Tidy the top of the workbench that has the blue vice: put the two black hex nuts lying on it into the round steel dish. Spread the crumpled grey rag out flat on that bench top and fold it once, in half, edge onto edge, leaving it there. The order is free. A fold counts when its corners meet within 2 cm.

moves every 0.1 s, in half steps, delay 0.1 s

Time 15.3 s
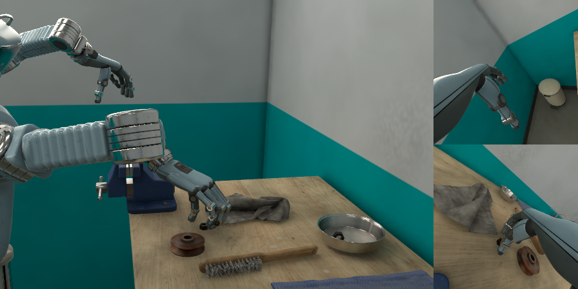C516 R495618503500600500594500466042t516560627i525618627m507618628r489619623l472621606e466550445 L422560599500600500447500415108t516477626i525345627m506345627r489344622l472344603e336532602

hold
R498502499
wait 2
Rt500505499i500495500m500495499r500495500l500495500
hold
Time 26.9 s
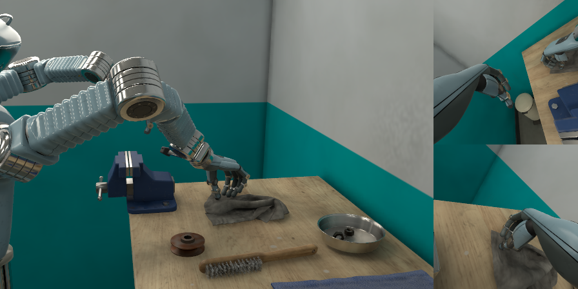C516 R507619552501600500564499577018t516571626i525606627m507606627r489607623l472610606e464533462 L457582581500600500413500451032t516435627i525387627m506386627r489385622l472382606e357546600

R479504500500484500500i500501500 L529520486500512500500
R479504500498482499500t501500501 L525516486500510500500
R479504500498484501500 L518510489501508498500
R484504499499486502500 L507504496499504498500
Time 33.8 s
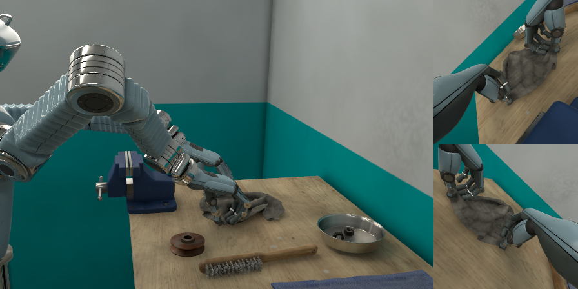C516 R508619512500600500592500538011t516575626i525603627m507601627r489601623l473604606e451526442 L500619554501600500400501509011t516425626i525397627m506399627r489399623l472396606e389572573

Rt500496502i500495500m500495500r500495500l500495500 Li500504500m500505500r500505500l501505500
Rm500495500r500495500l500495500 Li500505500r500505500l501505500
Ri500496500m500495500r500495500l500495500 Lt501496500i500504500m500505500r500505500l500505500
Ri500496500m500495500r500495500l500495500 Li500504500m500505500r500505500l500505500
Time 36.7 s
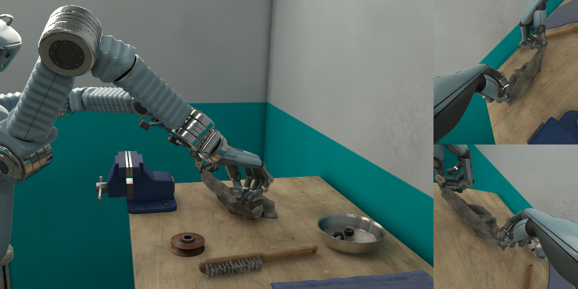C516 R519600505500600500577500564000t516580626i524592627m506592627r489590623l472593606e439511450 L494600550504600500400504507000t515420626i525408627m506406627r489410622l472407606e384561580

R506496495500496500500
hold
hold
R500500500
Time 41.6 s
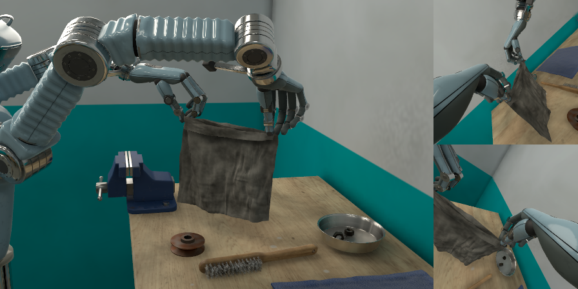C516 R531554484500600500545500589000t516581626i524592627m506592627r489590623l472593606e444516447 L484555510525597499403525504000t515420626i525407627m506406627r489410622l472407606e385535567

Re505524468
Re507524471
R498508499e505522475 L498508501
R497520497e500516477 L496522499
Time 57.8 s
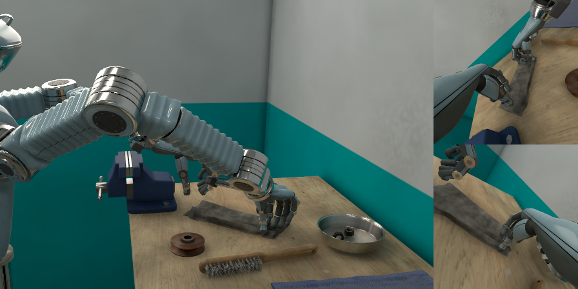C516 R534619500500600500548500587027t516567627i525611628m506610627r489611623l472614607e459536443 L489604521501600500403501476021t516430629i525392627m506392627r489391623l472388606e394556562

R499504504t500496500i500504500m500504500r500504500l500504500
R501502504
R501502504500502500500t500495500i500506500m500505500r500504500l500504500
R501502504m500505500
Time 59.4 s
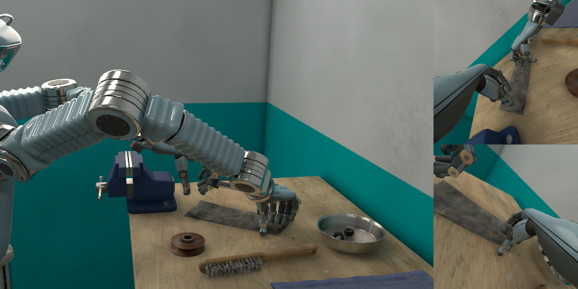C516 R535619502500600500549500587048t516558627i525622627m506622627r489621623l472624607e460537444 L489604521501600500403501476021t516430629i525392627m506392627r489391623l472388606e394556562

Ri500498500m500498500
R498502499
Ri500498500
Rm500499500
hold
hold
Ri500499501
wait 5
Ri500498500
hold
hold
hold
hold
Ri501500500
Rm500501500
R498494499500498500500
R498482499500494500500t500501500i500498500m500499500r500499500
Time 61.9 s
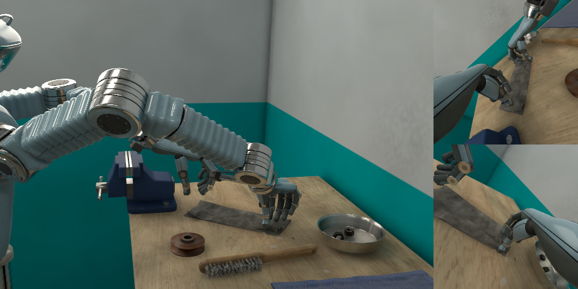C516 R535614504500600500544500590030t516566627i525614627m506612627r489616623l472615606e460536444 L489604521501600500403501476021t516430629i525392627m506392627r489391623l472388606e394556562

R504504514500496500500t500503500m500498500r500495500
R501514511500496500500t500501500i501500500m500499500
R500522506t500501500i500499500m500499500
R501524502t500499500i500501500m500501500
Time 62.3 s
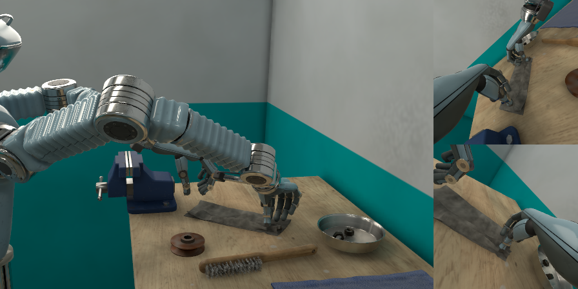C516 R536617506500600499542501591027t516568627i525611627m506610627r489611623l472614606e462539445 L489604521501600500403501476021t516430629i525392627m506392627r489391623l472388606e394556562

R500518500t500499500m500502500r500501500l500501500
R499506502m500501500
R499506502t500496500i500504500m500503500r500503500l500503500
R501506502t500498500i500502500m500499500r500501500l501500500
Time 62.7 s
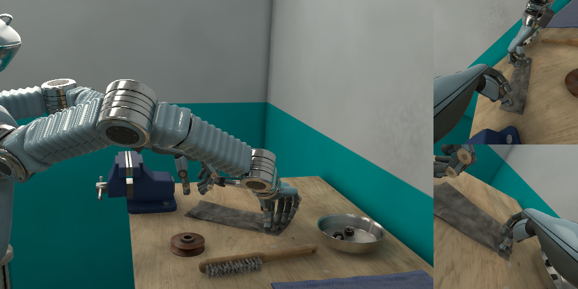C516 R536619507500600500542500591028t516567627i525611627m506612627r489612623l472615606e463541445 L489604521501600500403501476021t516430629i525392627m506392627r489391623l472388606e394556562

R501506502t501494500i500506500m500504500r500504500l500504500
R501506502t501496500i500504500m500502500r500501500l500501500
R501506504t500491501i500508501m500507500r500504500l500505500
R501506504i500507501m500506500r500503500
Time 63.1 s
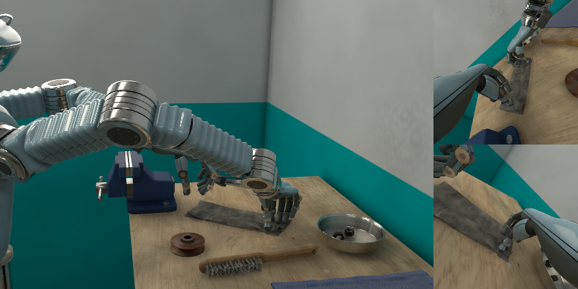C516 R537619508500600499542500591035t516564627i525616627m506615627r489615623l472618606e463541445 L489604521501600500403501476021t516430629i525392627m506392627r489391623l472388606e394556562

Rt500492500i500506500
Rm500501500
Rt500498500i500501500r500496500l500496500
Rt500505500i500495500m500497500
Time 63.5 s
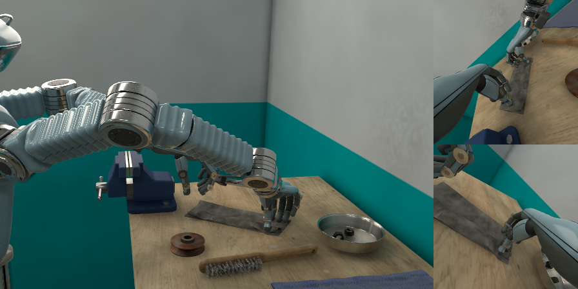C516 R537619508500600499542500591044t516559627i525621627m506619627r489618623l473621606e464542446 L489604521501600500403501476021t516430629i525392627m506392627r489391623l472388606e394556562

Rt500511499i499491499m500496499
Rt501515499i499489499m500495499
Ri499492499m500495499r500498500l500497500
Rt501509498i500493500m500493500r500493500l500493500
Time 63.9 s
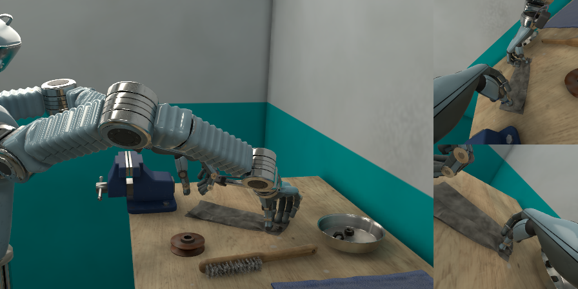C516 R537619508500600499542501591027t516570627i524611626m506615626r489614623l472617606e463542445 L489604520501600500403501476021t516430629i525392627m506392627r489391623l472388606e394556562

Rt500503499i501497501r500492500l500492500
Rt500500499l500494500 L500500500
Rt500498501r500496500l500496500
R498504499t500498502m500499501
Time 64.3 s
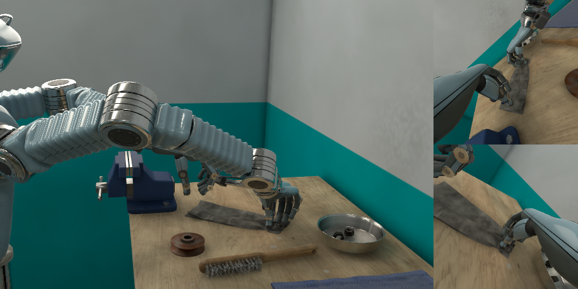C516 R537619508500600499542501591017t517574626i525607627m506609626r489606623l472609606e463542445 L489604520501600500403501476021t516430629i525392627m506392627r489391623l472388606e394556562

Rr500498500l500498500
Rt500501499i500496500m500495501r500494500l500494500
hold
Ri500497500
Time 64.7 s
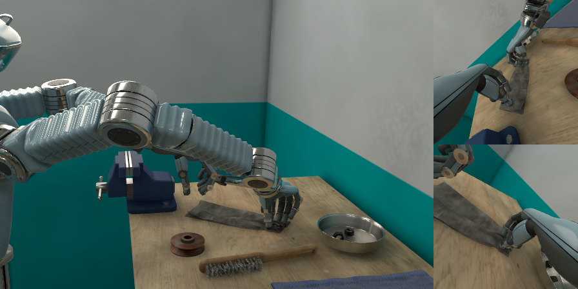C516 R537619508500600499542501591015t516574627i525605627m506606627r489601623l472604606e463541445 L489604520501600500403501476021t516430629i525392627m506392627r489391623l472388606e394556562

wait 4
R499506502
hold
L499500502
hold
hold
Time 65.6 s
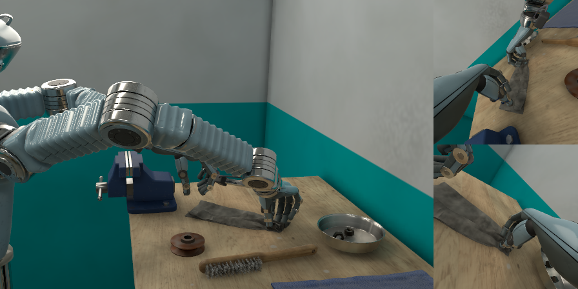C516 R537619508500600499542501591012t516575626i525604627m506603627r489599623l472601606e463542446 L489604520501600500403501476021t516430629i525392627m506392627r489391623l472388606e394556562

hold
R498498499
R498486499
R499466498
R497450491
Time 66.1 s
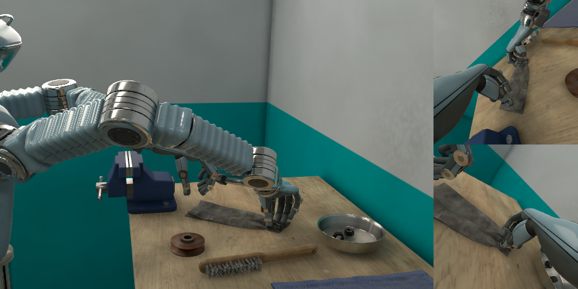C516 R537618508500600499542501591012t516575626i525604627m506603627r489599623l472601606e463541445 L489604521501600500403501476021t516430629i525392627m506392627r489391623l472388606e394556562

R497446482t500499501i500501500m500501500r500502500l500502500
R496452478t500497502i500503500m500503500r500507500l500507500 L498498499
R497464480t500495502i500504500m500505500r500510500l500510500
R498476487
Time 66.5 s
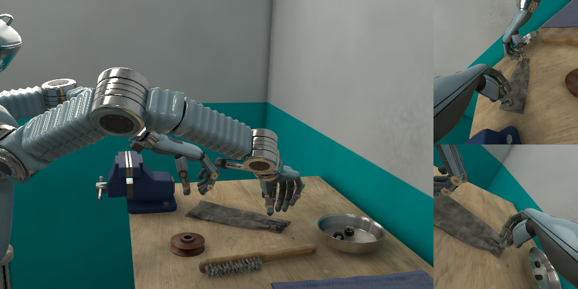C516 R537607504500600500542500591014t516573628i525605627m506604628r489601623l472604606e459535445 L489604521501600500403501476021t516430629i525392627m506392627r489391623l472388606e394556562

R498488493i500502500
hold
hold
hold
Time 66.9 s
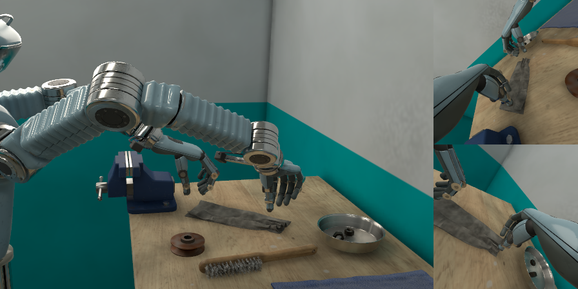C516 R536604503500600500542501591022t516570629i525608627m506608628r489609623l472611606e458533444 L489604521501600500403501476021t516430629i525392627m506392627r489391623l472388606e394556562

hold
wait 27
R489502507t501502498i500503500m500502500r500503500l500503500
R478506512500498500500
R463510520t500501498
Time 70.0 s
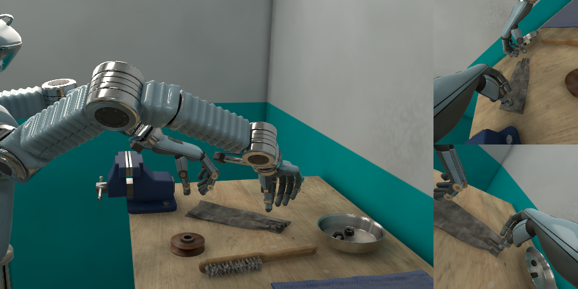C516 R534605504500600500541501591022t517572627i525610627m506610628r489611623l472614606e458532444 L489604521501600500403501476021t516430629i525392627m506392627r489391623l472388606e394556562

R452512528498496501500t500498499m500501500
R445514532495496503500
R443518531496496501500t500497499
R453524524498496501500
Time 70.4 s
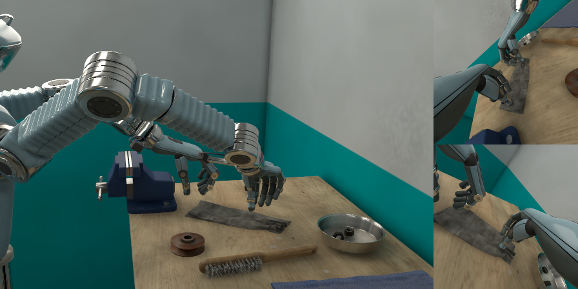C516 R523609510499600497539503592025t517569626i525611627m506611628r489612623l472614606e454528444 L489604521501600500403501476021t516430629i525392627m506392627r489391623l472388606e394556562

R471526514
R485532508
R495532503
R499528502
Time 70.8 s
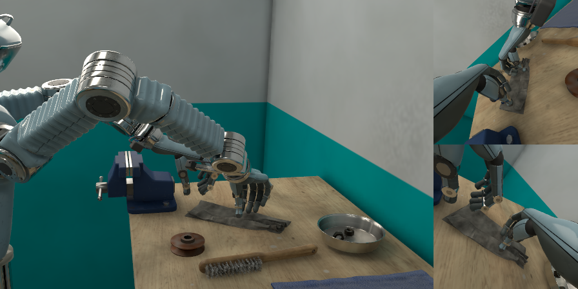C516 R519615512498600496538504592027t516567627i525611627m506611628r489612623l472614606e455530444 L489604521501600500403501476021t516430629i525392627m506392627r489391623l472388606e394556562

R500522500
hold
R498502499
hold
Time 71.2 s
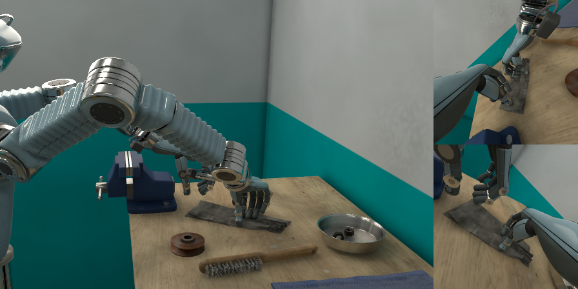C516 R519618512498600497538504592027t516567627i525611627m506611628r489612623l472614606e456531444 L489604521501600500403501476021t516430629i525392627m506392627r489391623l472388606e394556562

Rt500505501i500495500m500495500r500495500l500495500
Rt500507500
Ri500495500m500495499r500495500l500495500
Ri500495500m500495500r500495500l500495500
Ri500495500m500495500r500495500l500495500
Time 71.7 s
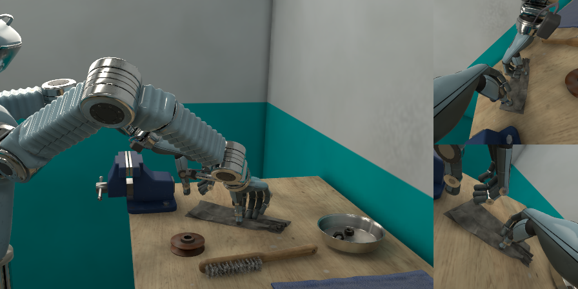C516 R519618512498600497538504592016t517573627i525606627m506605627r489607623l472609606e456531444 L489604521501600500403501476021t516430629i525392627m506392627r489391623l472388606e394556562

Ri500495500m500495500r500495500l500495500
Rt499498500i500495500m500495500r500495500l501495500
Rt499494501i500495500m500495500r500495500l501495500
Ri500495500m500495500r500495500l500495500
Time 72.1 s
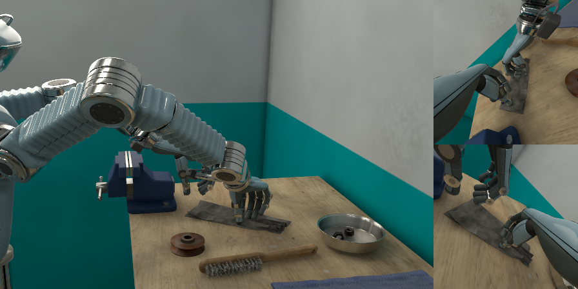C516 R519618512498600497538504592009t516574627i525599627m506599627r489600623l472603606e456531444 L489604521501600500403501476021t516430629i525392627m506392627r489391623l472388606e394556562

Ri500495500m500495500r500495500l500495500
Ri500495500m500495500r500495500l500495500
Ri500495500m500495500r500495500l500495500
Rt501505499i500499500m500501500r500495500l500496500
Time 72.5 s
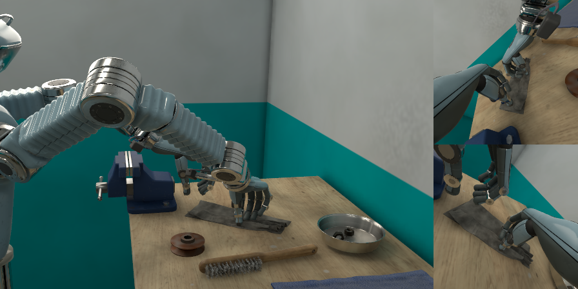C516 R519618512498600497538504592008t516569628i525594627m506594627r489595623l472597606e456531444 L489604521501600500403501476021t516430629i525392627m506392627r489391623l472388606e394556562

Rt501514496i499497499m500499499l500497500
Rt501519495i498495498m500498499
Rt501519494i498493497m500495498
Rt501514495
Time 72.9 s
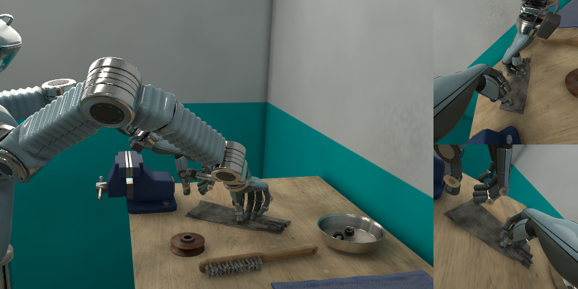C516 R519618512498600496538504592000t516578626i524592627m506592627r489590623l472593606e456531444 L489604521501600500403501476021t516430629i525392627m506392627r489391623l472388606e394556562

Ri498492497
Rt502514495m499495499
hold
R499492502
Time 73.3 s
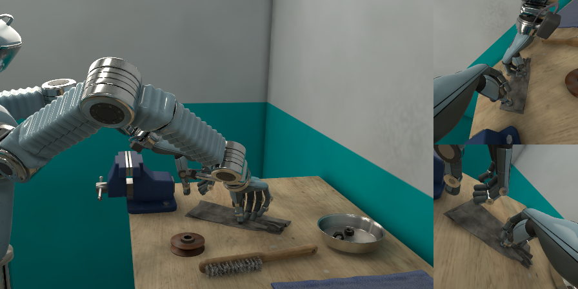C516 R519618512498600496538504592000t515579626i524592626m507592626r489590623l472593606e456531444 L489604521501600500403501476021t516430629i525392627m506392627r489391623l472388606e394556562

R501480504i499491498
R505468512502500499500i499490497m500494498e495496496
R510458522505500497500t502515494
R513458527505500497500m500493499
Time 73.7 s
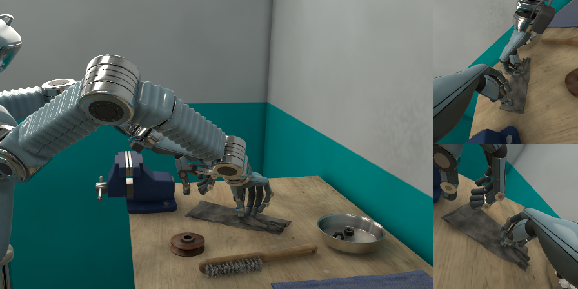C516 R520613514499600498538502592000t516580626i525591627m506592627r489590623l472593606e456530444 L489604521501600500403501476021t516430629i525392627m506392627r489391623l472388606e394556562

R510468522t502516494i497490497
R506480514502500499500
Rm499493498
Rm499493498
